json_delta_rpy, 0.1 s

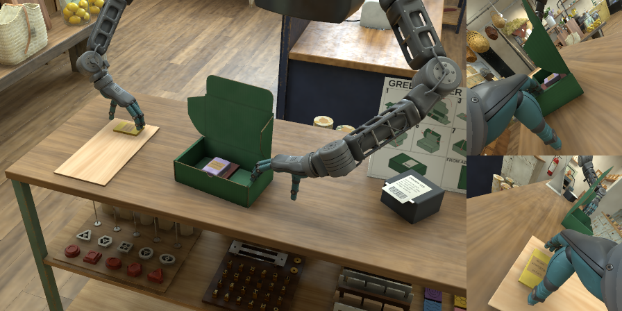R 409 -432 885, 0 -1 -100, -20 98 -1, 96, tips 15 -12 123, 21 106 124, 4 107 125, -12 107 122. L 475 172 907, 4 -32 -95, -7 94 -33, 96, tips 16 12 123, 21 -104 124, 4 -106 125, -13 -107 122. Base. Camera 1488 665 1776, -70 -44 -57, -53 85 1

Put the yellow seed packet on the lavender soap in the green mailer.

{"right": {"position": {"x": 1.0, "y": -0.3, "z": -6.5}}, "left": {"grip": 0.91}}
